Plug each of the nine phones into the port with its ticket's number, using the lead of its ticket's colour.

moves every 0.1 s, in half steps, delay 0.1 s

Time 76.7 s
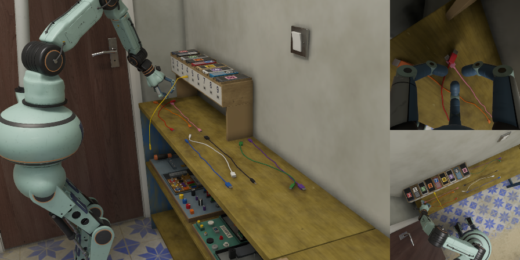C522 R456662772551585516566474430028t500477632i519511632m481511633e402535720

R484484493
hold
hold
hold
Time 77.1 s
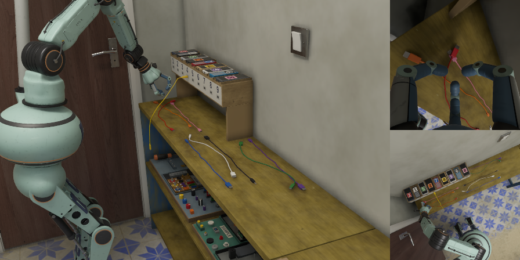C522 R454660771551585516566474430028t500477632i519511632m481511633e401533719

hold
Rt500498502i502501502m498501502
Rt500486511i513508511m487508511
Rt500467516i532519517m468518516
Rt500455512i544526512m456525511
Rt500459503i538522502m462522502
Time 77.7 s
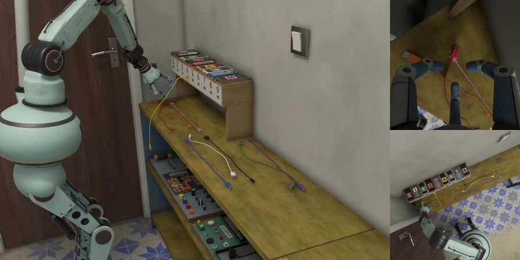C522 R454660771550585516566474430078t500454647i540524648m459523648e401533719

Rt500473498
hold
hold
hold
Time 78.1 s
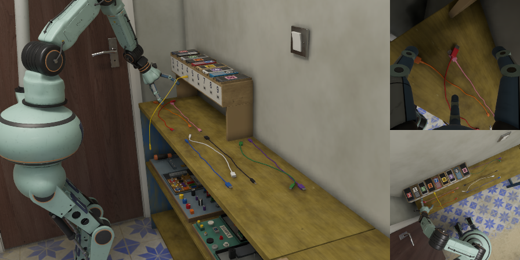C522 R454660771550585516566474430142t500418647i570541647m429541647e401533719

Rt500512500i490494500m510494500
R500500500500500498500
R498500498502498496500t500511499i490494499m509495499
Rt500506499i491494499m509495499
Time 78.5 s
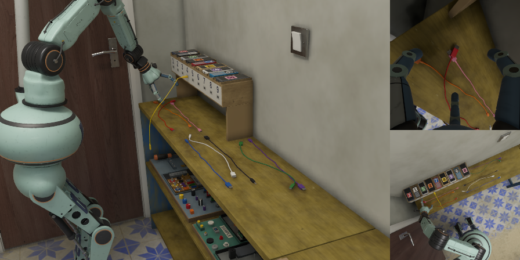C522 R454660771552584516566473430123t500431647i560535647m440535647e401533719

R498500498502498496500t500505500i490494500m510494500
R498500496502496494500t500505500i489493500m511494500
R496500496504496494500t500506500i489494500m511494500
R496500496504496494500t500508500i489494500m511494500
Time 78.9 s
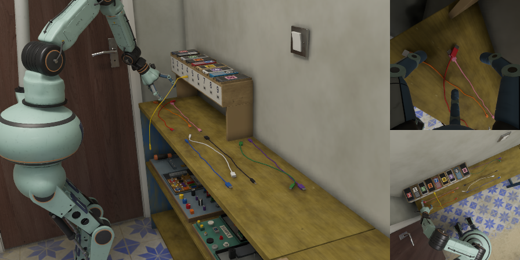C522 R453660770554582519567472431098t500438647i547527646m452528646e400533719

R496502496503496492500t500508500i489494500m511494500
R496502496502496494500t500509500i489494500m510494500
R498502496502496494500t500509500i490494500m510494500
R498500496504496494500t500509500i490494500m510494500
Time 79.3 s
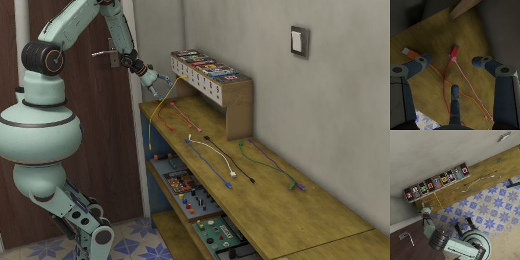C522 R453660770558579522567470433072t500449647i534520646m465520647e400533719

R496502496504496494500t500511500i490494500m510494500
R496500496503496492500t500512500i490494500m510494500
R496502496503496492500t500512500i490494500m510494500
R498502496504496494500t500512500i496498500m506497500
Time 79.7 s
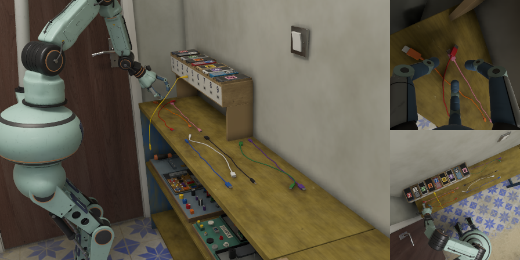C522 R452660769561575526568468434044t500463647i522513647m477513647e400533720

R498502496502498494500t500513500i496498500m505497500
R496500496502498494500t500513500m503498500
R496500496504496494500t500506497i490494496m510494496
R498500496504496494500t500504500i498499500m502499500
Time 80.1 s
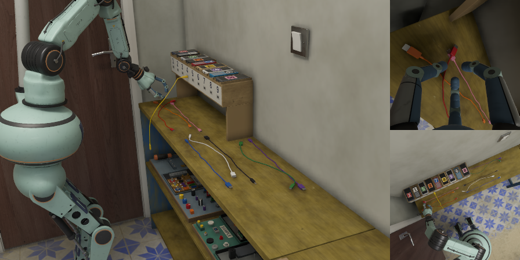C522 R451660768564571529568466435025t500478646i517510646m483510646e400534720

R498502494504496494500t500507497i492495496m508495496
R498502496503496492500t500501501i503502502m497502502
R498502496503496492500t500499501
R496502496502496494500m495503502
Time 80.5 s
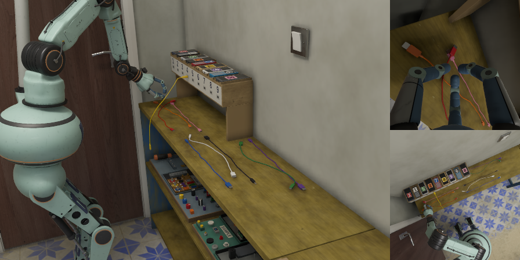C522 R451661768567567533568464436021t500480646i516509646m484509646e400535721

R496500496502496494500
R496500496504496494500
R496502496504496494500
R498502496504496494500
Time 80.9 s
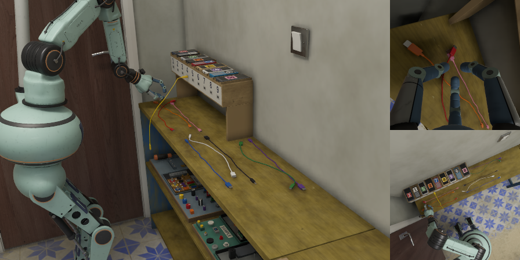C522 R450661767568563536568462437025t500479647i517510647m482510646e401536722

R498500496504496494500
R498500496503496492500
R496502496501496492500
R496504496502498494500
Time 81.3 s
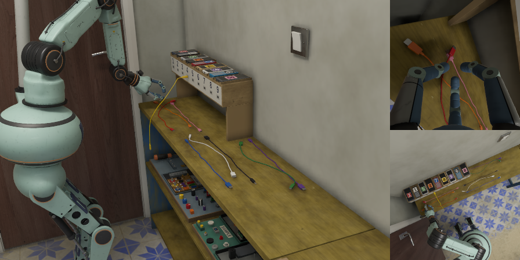C522 R449661766571559539568460439025t500479647i517510647m482510646e401538723

R498504498502498496500
R498504498502498496500
R500504498
R500506498502498498500
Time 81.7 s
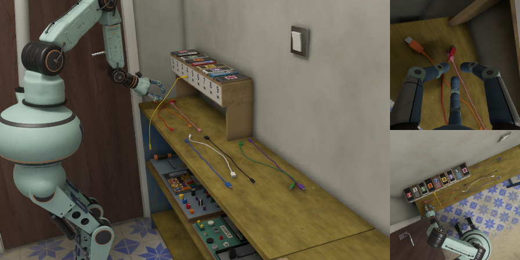C522 R449661766572556541567459439025t500479647i517510647m482510646e401540724

R500508500
R500508500
R500508500
R500508500
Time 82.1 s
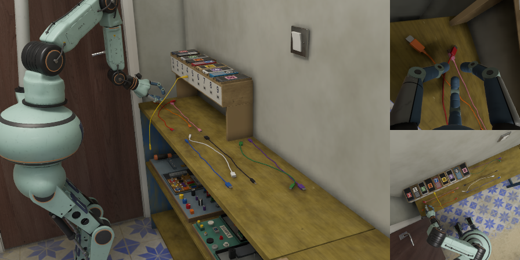C522 R449663766572556542568459439025t500479647i517510647m482510646e402542724

R500508500
R500508500
R500506500
R500504500
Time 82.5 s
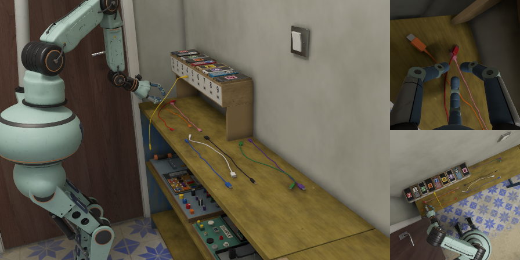C522 R449665766572556542568459439025t500479647i517510647m482510646e403543725

R500504500
hold
hold
hold
R509504507500494500500
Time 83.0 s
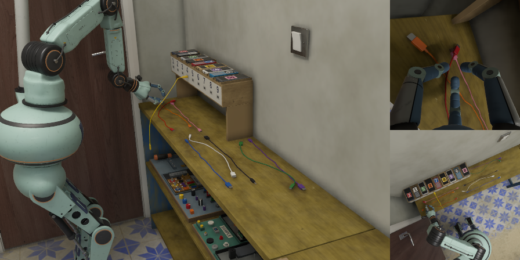C522 R449665766572556542568459439025t500479647i517510647m482510646e403544725

R517508515500488500500
R530512522500480500500
R536514526500476500500
R532516522500480500500
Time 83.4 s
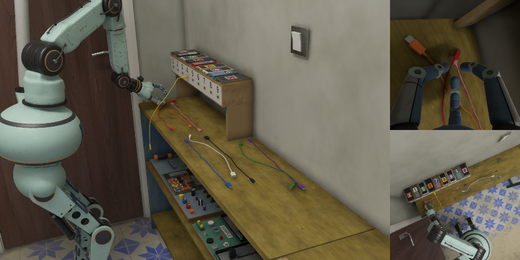C522 R453667770567556549574458447025t500479647i517510647m482510646e408547723

R523516518500486500500
R513512513
R507510508
hold
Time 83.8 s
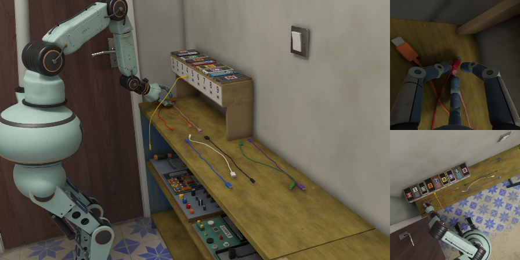C522 R458670773563556555578458453025t500479647i517510647m482510646e411550722

hold
hold
R504502502t500505500i496497500m504498500
R504506504
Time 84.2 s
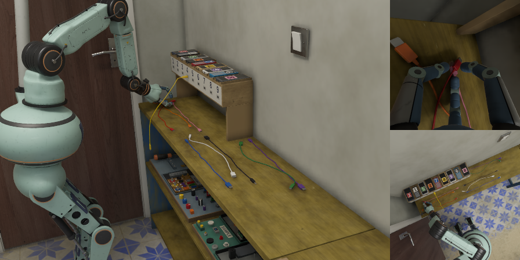C522 R458671774563556555578459453023t500480647i517510647m483510646e412550722

R502506502t500505500i495497500m504498500
R502504502t500505500i495497500m504497500
R502504500t500505500i495497500m504497500
R500506500t500505500i495497500m504497500
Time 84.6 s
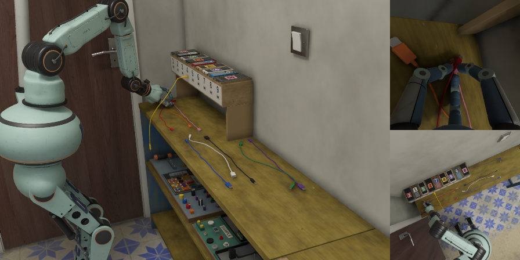C522 R459672774563556555578458453010t500487647i511506647m488507647e412551722

Rt500505500i495497500m504497500
Rt500505500i495497500m504497500
Rt500505500m505497500
Rt500506500i499500499m505497500
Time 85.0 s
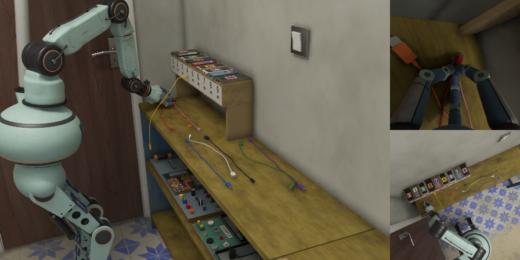C522 R459672774563556555578458453003t500491648i508504648m491505648e412552722

Rt500508499m506496499
Rt500505498i497498498m504497498
Rt500508496i491494496m508494495
hold
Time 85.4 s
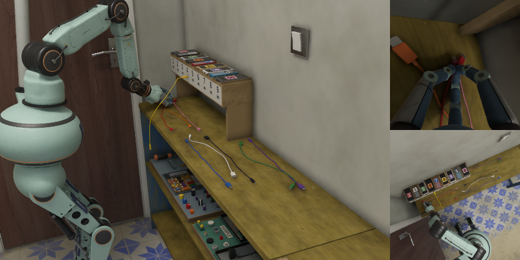C522 R459672774563556555578459453000t500493649i506504647m492506648e412552722

hold
R500500500
R500498500t500510495i490494494m510493494
R500492500
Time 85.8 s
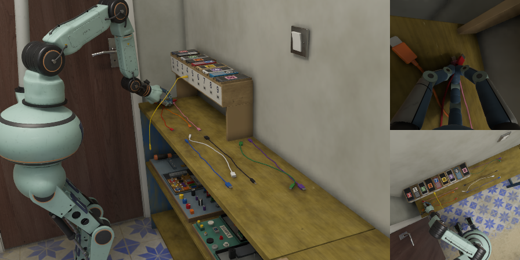C522 R458672774563556555578458453000t500493649i505504647m493505648e412552722

R500486500m510493494
R500476500
R500464500t500510495i490493494m511492494
R500458500m510493494
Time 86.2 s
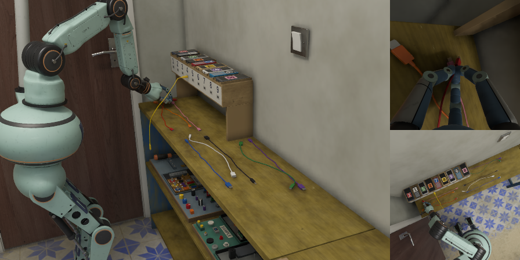C522 R458667774563556555578459453000t500494648i505504647m494505648e411547721

R500458500
R500474500
R500492500
hold
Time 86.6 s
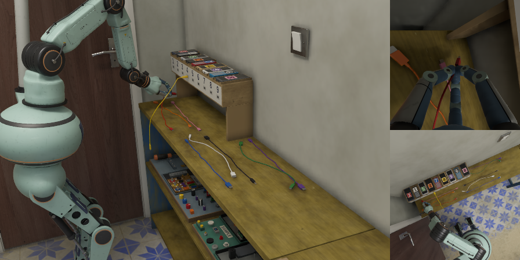C522 R458661774562556555578459453000t500494648i505504647m494505648e409542719

hold
hold
R498494500
R494490498
R488484495
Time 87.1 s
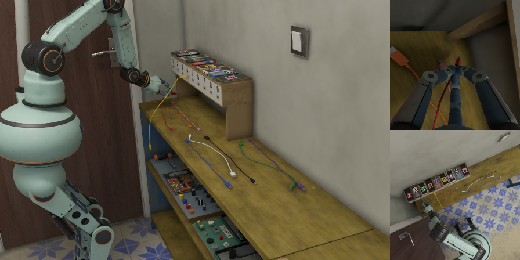C522 R458660774563556555578459453000t500494648i505504647m494505648e409541719

R482476493
R477464491498502498500
R473454492498504496500
R471438490498506494500
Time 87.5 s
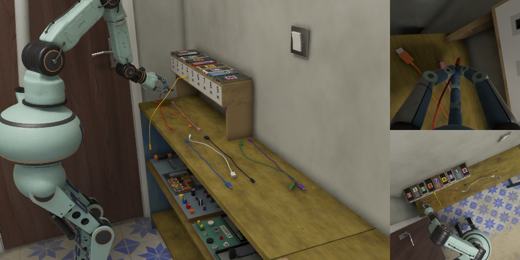C522 R453653772564555553577457452000t500494648i505504647m494505648e404534717

R471426490495508492500
R471416490493510488500m511492493
R473408492493512486500t500512493i488492492m513491492
R478400493493514486500t500513493i486491491m514491491
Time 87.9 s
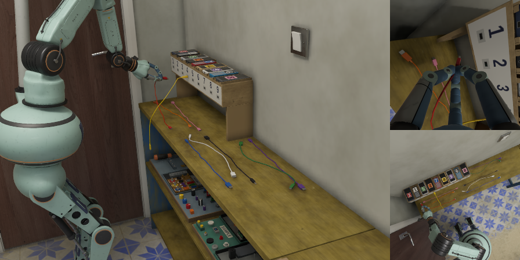C522 R447634770572552546570449449000t500494648i505504647m494505648e393520711

R482396495493516486500t500514492i485490490m516490490
R484392497493516484500t500515491i483489488m517489488
R486392497493516482500t500514492i485490490m516490490
R488392497491516483500t500515491i483489488m517489488
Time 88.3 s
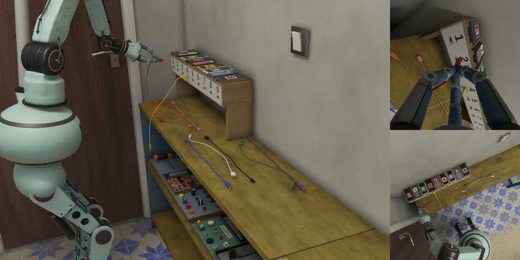C522 R444611769582545535557439445000t500494648i505503647m494505648e382508702

R488394497491516485500t500517490i482489487m519488487
R486392497493516484500
R486394493493516484500
R483402487493514484500t500515492i484490489m516490489
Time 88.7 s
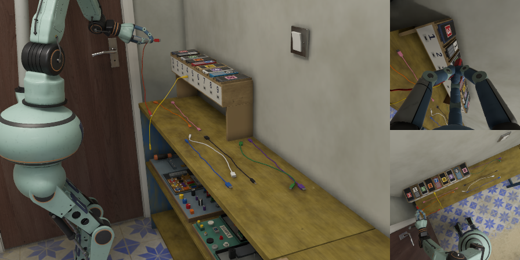C522 R441587767590537523544430443000t500494648i505503647m494504647e375501693

R482414477493512486500t500516491i482489488m517489488
R480426465493512488500i481489487m518488487
R477440453495510490500
R474458444497508492500
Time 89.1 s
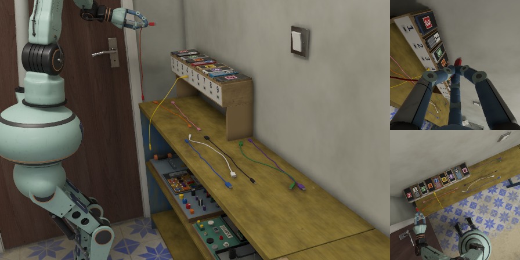C522 R437571760594531514533424444000t500494648i505503647m494504647e370496684

R474478436498506494500
R474506434
R478530439500502498500
R481550449
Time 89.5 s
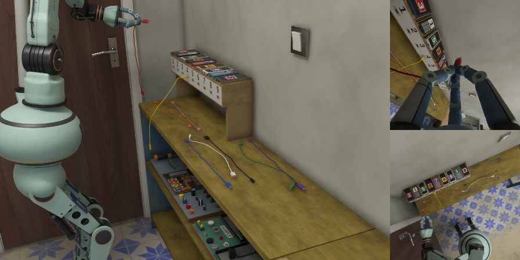C522 R431571746595528512529423444000t500494648i505503647m494504647e368494675

R481566459t500515492i484490489m516490489
R486570475t500511494i489493493m511493493
R493546488t500509495i490494494m509494494
R500518496
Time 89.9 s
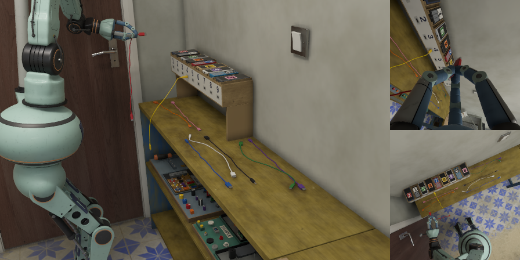C522 R428583740596527511529422444000t500493648i505503647m494504648e369495681

hold
hold
hold
hold
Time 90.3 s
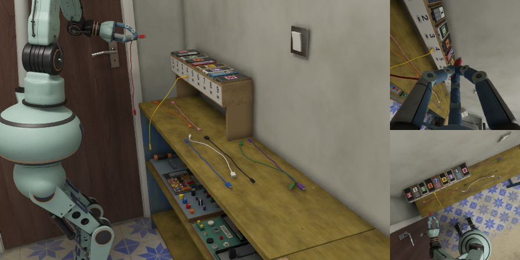C522 R428584740595528511529423444000t500493648i505503647m494504647e369495681

hold
hold
hold
hold
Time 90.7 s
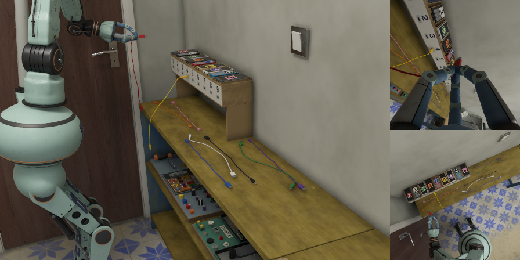C522 R428584740595528511529423444000t500493648i505503647m494504647e369495681

hold
hold
hold
hold
